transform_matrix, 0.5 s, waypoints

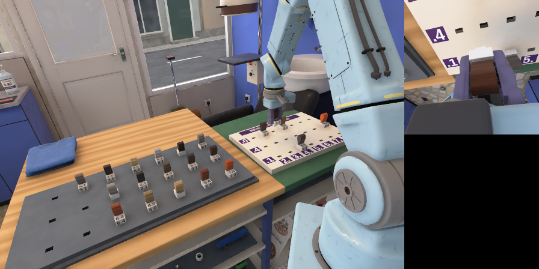R 294 -399 120, 1 0 -100, -67 -75 0, 25. Base. Camera 178 362 495, 41 -78 -48, -91 -41 -10
matrix: 0.747 -0.665 0.009 0.294 -0.665 -0.747 -0.003 -0.399 0.009 -0.003 -1.000 0.120; gripper: 0.025
base: 0.000 0.000 0.000

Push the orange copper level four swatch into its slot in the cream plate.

matrix: 0.744 -0.668 0.006 0.256 -0.668 -0.744 -0.008 -0.441 0.010 0.002 -1.000 0.113; gripper: 0.000
